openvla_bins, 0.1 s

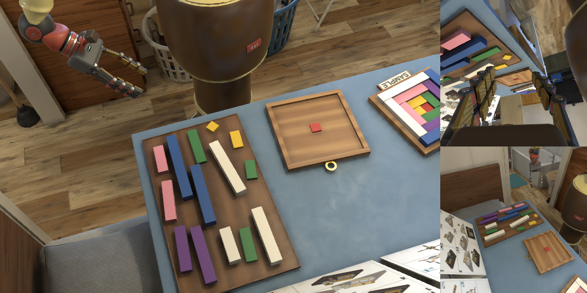R -231 -183 1169, 78 40 49, 16 -88 45, 63. Camera 1046, -6 -55 -84

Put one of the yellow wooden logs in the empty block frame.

146 136 129 127 94 118 85
